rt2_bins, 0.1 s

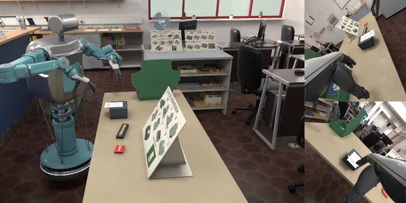R 428 -236 162, 0 0 -100, 86 50 0, 96, tips 15 -18 120, 21 110 122, 4 113 121. L 437 125 152, 0 0 -100, -87 50 0, 86, tips 15 4 125, 21 -98 126, 4 -97 125. Base. Camera 1349 -1423 715, -34 86 -39, 93 37 0

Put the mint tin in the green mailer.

0 128 128 128 128 128 128 0 128 128 128 128 128 128 128 128 128 128 128 128 128 128 128 24 128 128 128 128 128 128 128 128 128 137 108 131
